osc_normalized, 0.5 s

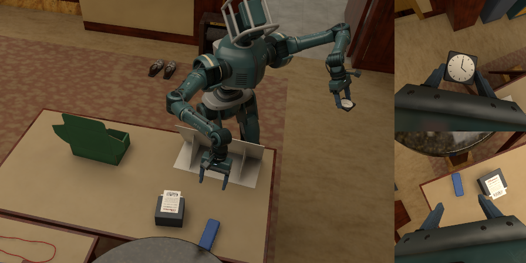R 565 -486 309, 17 -21 -96, -76 -65 1, 82. L 481 278 346, 49 12 -86, 24 -97 0, 67. Base. Camera 1264 -982 1470, -60 36 -72, 49 87 2

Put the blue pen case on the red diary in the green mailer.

[0.000, 0.000, 0.000, 0.000, 0.000, 0.000, -0.48, 0.000, 0.000, 0.000, 0.000, 0.000, 0.000, -0.11, 0.009, -0.020, 0.030]
